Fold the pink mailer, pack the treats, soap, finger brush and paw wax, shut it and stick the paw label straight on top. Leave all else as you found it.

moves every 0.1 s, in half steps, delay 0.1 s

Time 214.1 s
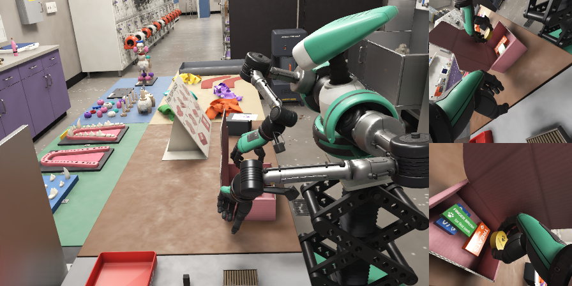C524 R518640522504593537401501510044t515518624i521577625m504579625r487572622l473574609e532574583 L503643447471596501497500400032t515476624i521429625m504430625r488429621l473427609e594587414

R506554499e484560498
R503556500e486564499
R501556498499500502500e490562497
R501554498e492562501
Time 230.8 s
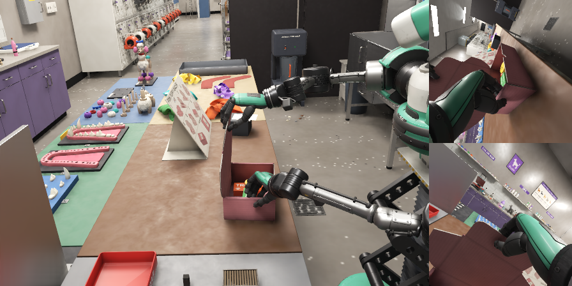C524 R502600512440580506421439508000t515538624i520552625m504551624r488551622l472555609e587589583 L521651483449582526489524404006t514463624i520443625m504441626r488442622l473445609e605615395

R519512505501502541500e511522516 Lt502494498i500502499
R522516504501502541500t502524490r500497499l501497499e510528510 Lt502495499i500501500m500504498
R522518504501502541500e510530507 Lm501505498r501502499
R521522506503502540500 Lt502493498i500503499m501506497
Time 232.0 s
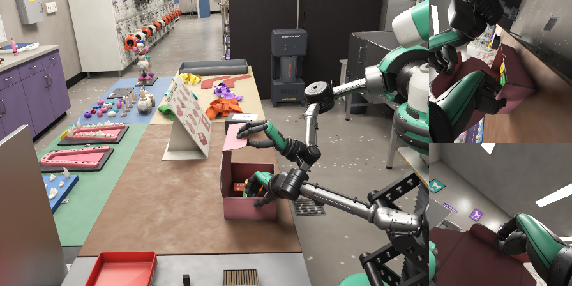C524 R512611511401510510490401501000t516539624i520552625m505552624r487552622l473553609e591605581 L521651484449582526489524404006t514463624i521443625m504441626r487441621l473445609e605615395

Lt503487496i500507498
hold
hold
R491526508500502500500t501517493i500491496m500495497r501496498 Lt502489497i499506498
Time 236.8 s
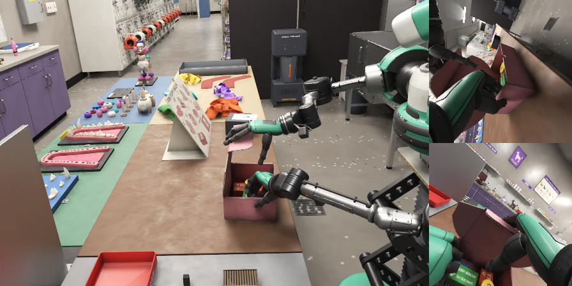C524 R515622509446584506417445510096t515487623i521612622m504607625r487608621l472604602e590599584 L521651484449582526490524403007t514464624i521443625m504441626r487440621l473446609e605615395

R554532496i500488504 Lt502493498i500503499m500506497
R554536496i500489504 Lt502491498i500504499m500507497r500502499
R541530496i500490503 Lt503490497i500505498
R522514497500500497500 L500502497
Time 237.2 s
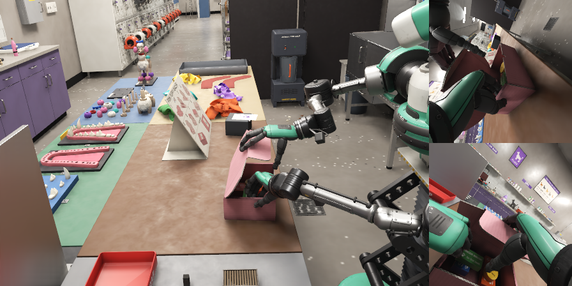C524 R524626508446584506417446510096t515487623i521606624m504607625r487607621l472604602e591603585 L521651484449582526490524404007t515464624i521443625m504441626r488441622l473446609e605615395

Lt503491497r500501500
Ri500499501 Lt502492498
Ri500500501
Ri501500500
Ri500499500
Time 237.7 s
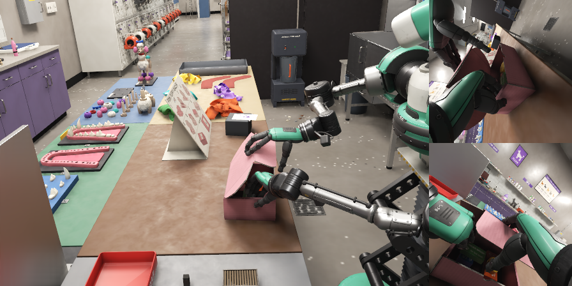C524 R528628507447585506416447510096t515488623i521602625m504607625r487607621l472604602e592604585 L521651483449582526489524404006t515463624i521443625m504441626r488441622l473446609e605615395

Ri500501500
Lt502496499i500502500m500504499
R500502500i500501500 L500500497t500499500i500501500m500501500r500501500
R501502498 L500498497t500501500i500499500m500499500r500499500l500499500
Ri499499500 L498496499t500502500i500499500m500499500r500498500l500498500
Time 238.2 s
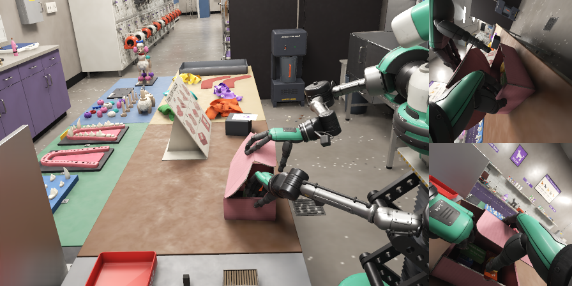C524 R529628507447585506416447510096t515488623i522606624m504607625r487607621l472604602e592604585 L521651483449582526490524403007t515464624i521443625m504441626r488440622l473446609e605614395

R503502500 L498496499t500502499i500498499m500498499r500497500l500497500
L498494499t500503500i500498500m500498500r500497500l500497500
L503488500t500508500i500492500m500493499r500493500l500492500
R502502501i500502499 L510476500t501511500i500488500m500490499r500491500l500489500
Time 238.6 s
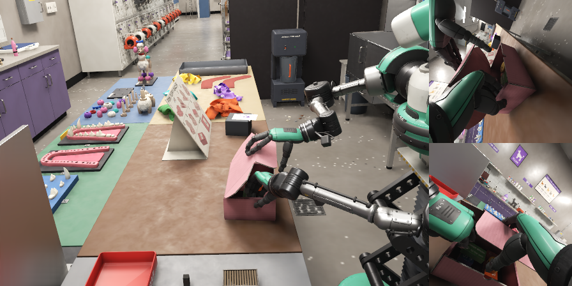C524 R529629507447585506416447510096t515487623i521603625m504607625r487607621l472604602e592604585 L521651483449582526490524403011t514465624i521441625m504438626r488438622l473444609e605614395

Ri500503499 L516466499i500490500m500492499r500493500l501490500
R503502500 L517462498i500496500m500496500l500490500
Ri500504499 L515466486
R503502500 L513476460m500501500l499496500
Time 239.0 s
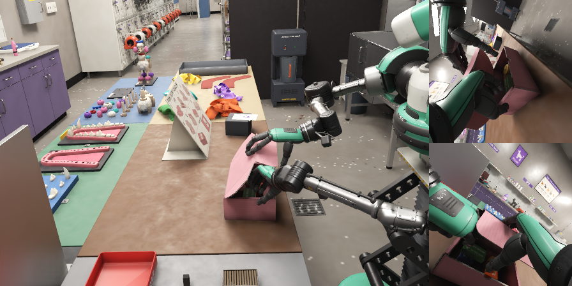C524 R529629507447585506416447510096t515487623i521604625m504607625r487607621l472604602e592604585 L523646483449582526490524403031t515476624i521429625m504429625r488430622l473433609e606612393

L511486433
L508494420e539468462
R508506499e500496500 L506494419
R527520498499500494500i500498501e503504500 L506494419
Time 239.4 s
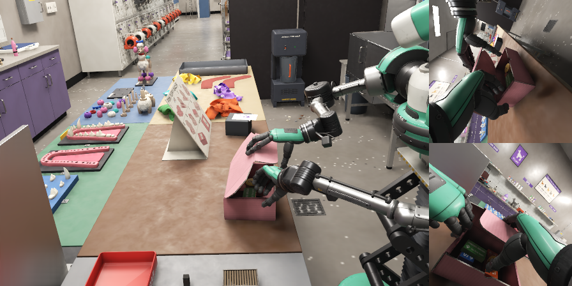C524 R529629507447585506416447510096t515487623i521608623m504607625r487607621l472604602e592605585 L526641472449582526490524403032t515477624i521430625m504430625r488429622l473427609e612607386

R544534495499500492500i501497501e506514499 L505492431504498495500
R549544495500500487500i501496501e507522498 L497488455512494484500
R544548495500500487500i500496501e508522499 L489484479521490476500
R538552496499500484500i500496501e510522497 L483480489523488473500
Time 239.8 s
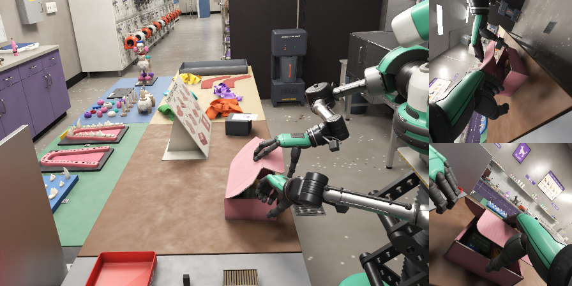C524 R536635506451587506413451510096t515487623i521607623m504608625r487607621l472604602e593607585 L527640458452583528492528404032t515477624i521430625m504430625r488429622l473427609e618602382

R532558497498500483500m500497500e511524498 L483482489523488473500
R525560497497500480500i500495501e511524498 L486482489525488471500
R518554499499500482500i500494502e508520499 L487484488525488471500
R511534498500500487500i499493502m500496501 L486482489525488471500
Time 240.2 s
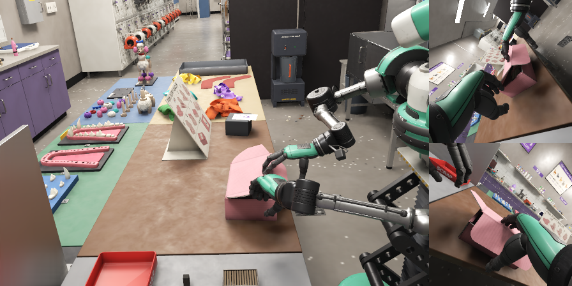C524 R543646505461592504409461511096t515487623i522606623m504608625r487607621l472604602e595611585 L524636456466586539507544410032t515477624i521430625m504430625r488429622l473427609e616604383

R500504500500500497500i499490503 L486482489523488473500
R487462500501500506500 L486482489523488473500
R473432502502500511500i500490502 L486482489523488473500
R462420504500500513500i500493502m500501500e484464501 L486484489523488473500
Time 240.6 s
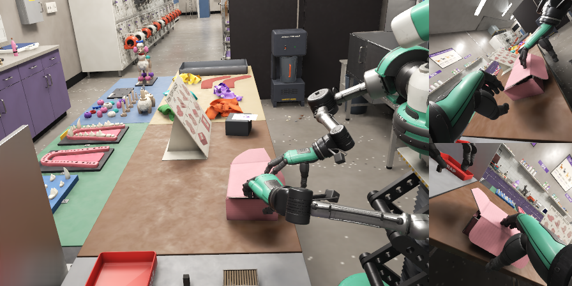C524 R544649505465593504407464511096t515487623i521602625m504606625r487607621l472604602e595612585 L522633455477584550522554419032t515477624i521430625m504430625r488429622l473427609e614606385

R455422506500500510500i500494502e483460502 L484484491523488473500
R452422507500500507500i500495502m500502500e484462501 L483484492526488472500
R455422506502500504500i499500500e486464499 L485484496526488472500
R459418504i500509498e485462496 L486484499523488473500
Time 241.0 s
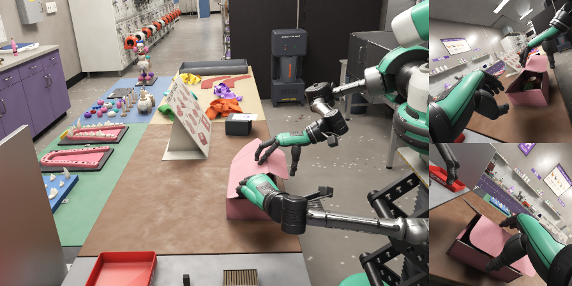C524 R535632506457590505410457511096t515488623i521593628m504606625r487607621l472604602e592605585 L519629453490576564541561433032t515477624i521430625m504430625r488429622l473427609e612607387

R470426503i500512497e488466496 L484486505523488473500
R484456501i501513497 L483486509523488473500e490516513
L482484514523488473500e494524515
L482486514523488473500e495528516
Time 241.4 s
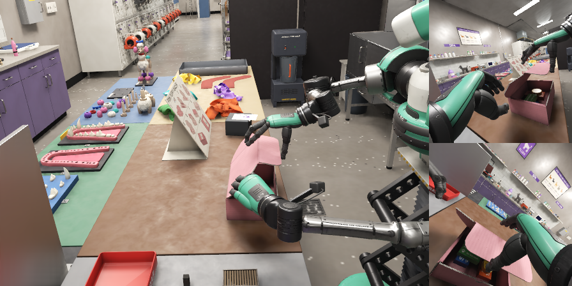C524 R529619507457590505411456511096t515487623i521601626m504606626r487607621l472604602e590598584 L516626454497567574556562446032t515477624i521430625m504430625r488429622l473427609e610609389

R502500501499500502500 L481486515525486471500e495528519
L482484517525488471500e498526519
R502500501 L484484518523488473500e497524518
L484486515523488473500e499520514
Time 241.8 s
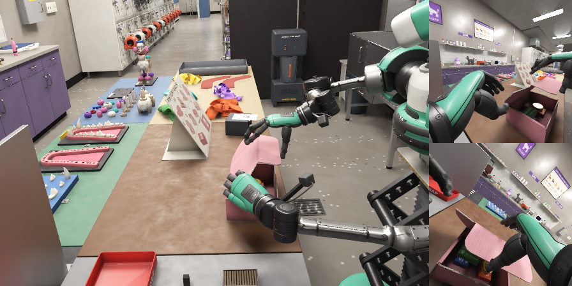C524 R529618507456590505411456511096t515487623i521604625m504606626r487607621l472604602e590599584 L513623457503554584573557461032t515477624i521430625m504430625r488429622l473427609e609615392

L485488514521490476500e499516512
L491494508512494487500
hold
hold
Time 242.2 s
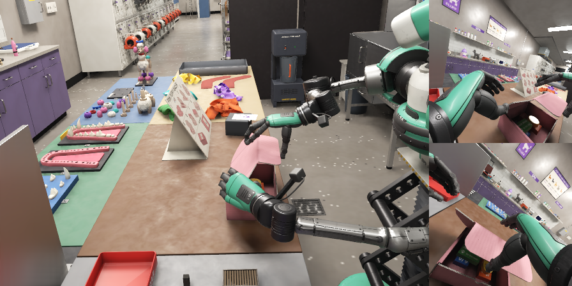C524 R529618507456590505411456511096t515487623i521604625m504606626r487607621l472604602e590599584 L510619460505539592584548476032t515477624i521430625m504430625r488429622l473427609e609618395

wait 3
R500500500
R498502499
hold
hold
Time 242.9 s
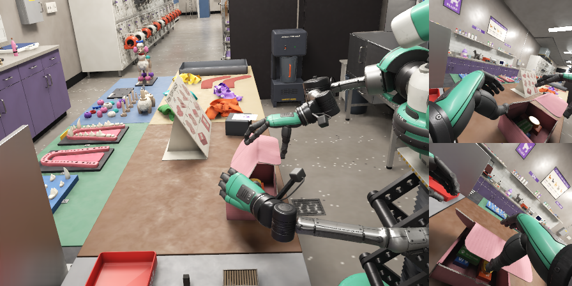C524 R529618507456590505411456511096t515487623i521604625m504606626r487607621l472604602e590599584 L510619460504539592584548476032t515477624i521430625m504430625r488429622l473427609e609618395

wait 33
R501498508t500503501i500499500r500499500 Lt500501500i500498500m500499500r500499500l500499500
R509494544t500512502i500494501m500494500r500493500l501496502
R519488585t500517502i500489501m500488500r500488500l501491504e540492580 L503498500
R525484609t500515501i500493499r500488500e558486602 L504498501t500500501
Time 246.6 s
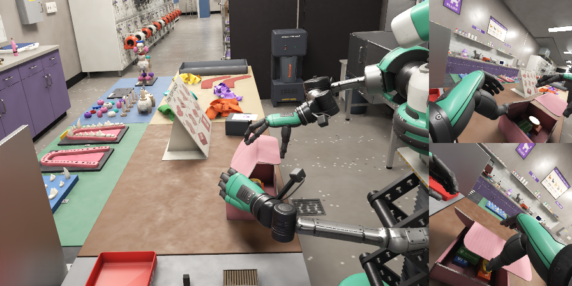C524 R529618510456590505411456510096t515490624i521599626m504605626r487605621l472604603e591599587 L510619460504539592584548476033t515477624i521429625m504429625r487429622l473427609e609618395

R524484614497498500500t500511500m500489500r500487500l500495503e571484604
R517488613490494500500t499510500i500495499m500488500r500487500l500494503e593484609 L504500501
R510494613483490499500t499513500i500490500m500488500r500488500l500490503e615482610 L503502500502498501500
R502496607476484502500t500501500i500488500m500488500r500488500l500485502e632474600 L503500500
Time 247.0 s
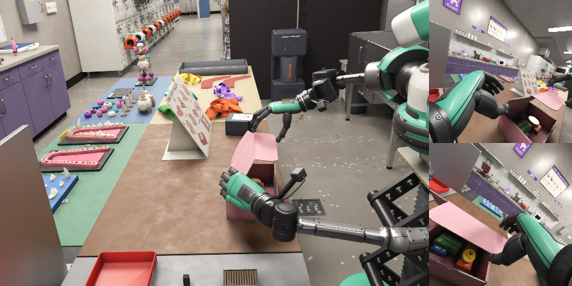C524 R534615532456590502411456510068t515507625i521591625m504590626r487589621l473595607e605596608 L510619460504539592584548476034t515478625i521428625m504429625r487428622l473427609e609618394

R499502600472480501500t500497500i500489500m500488500r500488500l500490501
R494502591468478503500i500489500m500489500r500495500l500490500 L504498501499500502500
R490504586466478502500t500504500i500500499m500501500l500497500
R490504580466478502500t501516498i500498499m500501499r501500500l500497500 L503500500
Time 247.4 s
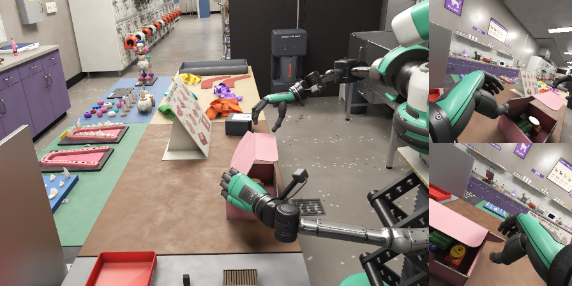C524 R534615551456588480410456507052t515509625i521577626m504575626r487575621l473580609e631590625 L511619461503539592584549477034t515477625i521428625m504429625r487428622l473427609e610618394

R489504574468478503500t500503500i500496500m500497500r500496500l500498500
R489504557472480504500t500504500i500496501m500495500l500496500 L501500498
R491504541476484502500t499503500i500496500m500496500 L501500498502500501500
R493504530479486501500t500511498i500498499
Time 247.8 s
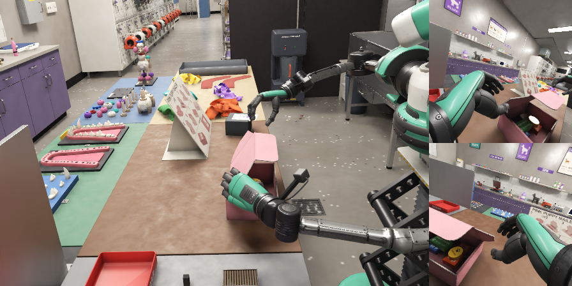C524 R533616565459580456410456502042t515516624i521573625m504573625r488573621l473576609e646585629 L511620460503539592584549477034t515477625i521428625m504429625r487428622l473427609e611618394

R491504526482488501500t500502500i500499500
R491506518483490502500t500501500i500499500m500499500 L503500500
R490506513486492502500t501508499i500494499m500496499 L503500500499500502500
R493508510486492502500t500501500i501500500m500499500 L503500500
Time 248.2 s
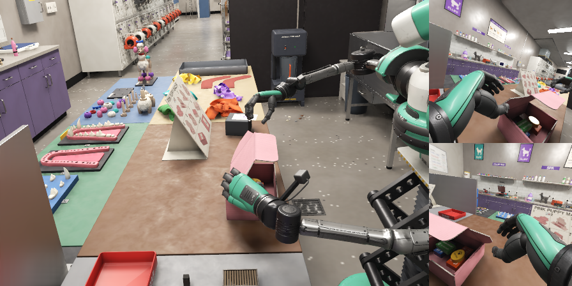C524 R531617570462574444411455501034t515523624i521571625m504572625r487572621l473574609e647584629 L511620460503538592584550477034t515477625i521428625m504429625r487428622l473427609e611619394

R491504508486490502500i500501500m500501500
R489508504478484503500 L502500501
R482512501472480504500 L502500501
R480516497466478505500 L503500500
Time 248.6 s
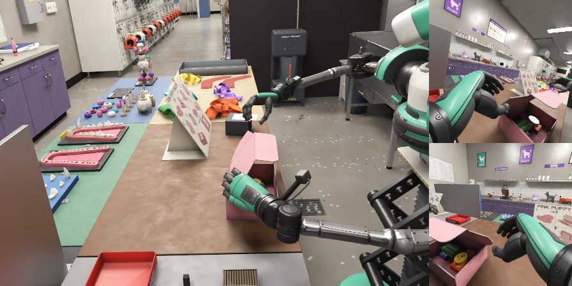C524 R530618571466567435411454499031t515524624i521570625m504571625r487572621l473574609e645589629 L512620460502539592583550477034t515477625i521428625m504429625r487428622l473427609e611619394

R478514493466478505500 L503500500
R479516491466478505500 L503500500502500501500
R479518491469480504500 Le505510504
R486514495479486501500
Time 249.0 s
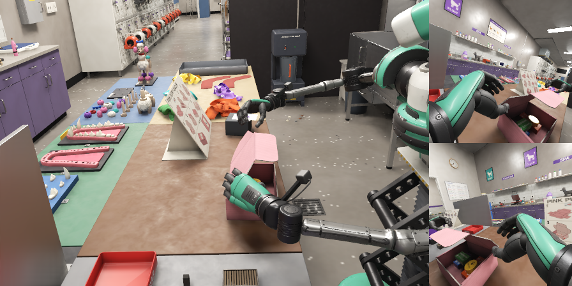C524 R526621570476550417413451496033t515523624i521571625m504572625r487572621l473574609e638602624 L512620460502539592583550477034t515477625i521428625m504429625r487428622l473427609e612619394

R494506498490494500500
L503498500
hold
R501498498
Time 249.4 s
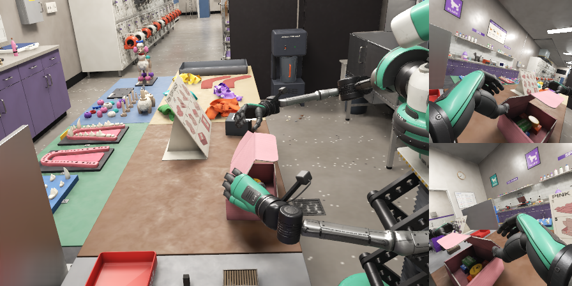C524 R524623569482539409414449495033t515523624i521571625m504572625r487572621l473574609e634609621 L512620460502538592583551477034t515477625i521428625m504429625r487428622l473427609e612620394

hold
hold
hold
hold
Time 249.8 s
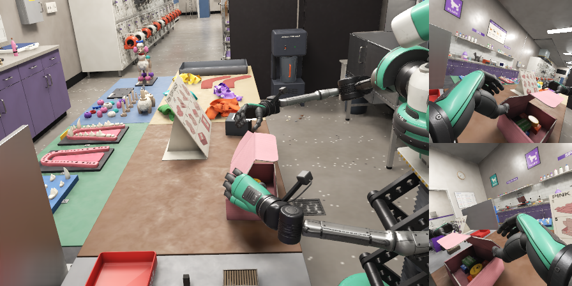C524 R524622569482539410414450495033t515523624i521571625m504572625r487572621l473574609e634609621 L513620460502538592583551477034t515477625i521428625m504429625r487428622l473427609e612620394

R501498498e502514494
Re504532485
Re504546478
Re503550472
R499498502e503554467
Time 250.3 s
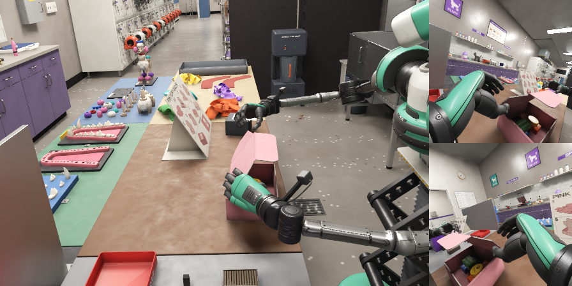C524 R524622568482539410414450495033t515523624i521571625m504572625r487572621l473574609e635614618 L513620460502538592583551477034t515477625i521428625m504429625r487428622l473427609e612620394

Re501556463
R499500502499500502500e498556456 L500500500
R500500500500500503500e495556451
R500498500e491554443
